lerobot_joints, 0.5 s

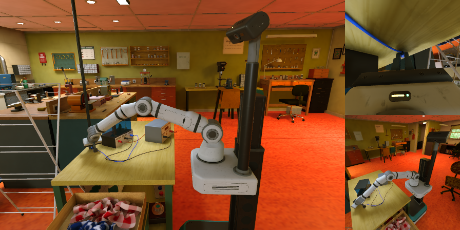R joints 5 65 58 -59 38 89, 866 -184 18, 45 -56 -70, 78 62 0, 10. Torso joints 490. Base. Camera 224 998 569, 5 -96 -26, -100 -5 -1
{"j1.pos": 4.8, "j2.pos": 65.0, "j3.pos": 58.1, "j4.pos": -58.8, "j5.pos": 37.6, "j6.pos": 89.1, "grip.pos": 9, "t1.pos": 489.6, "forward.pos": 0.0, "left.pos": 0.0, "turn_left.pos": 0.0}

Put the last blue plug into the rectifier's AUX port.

{"j1.pos": 4.4, "j2.pos": 57.4, "j3.pos": 66.9, "j4.pos": -58.4, "j5.pos": 37.4, "j6.pos": 89.4, "grip.pos": 0, "t1.pos": 489.7, "forward.pos": -0.1, "left.pos": 0.0, "turn_left.pos": 0.0}
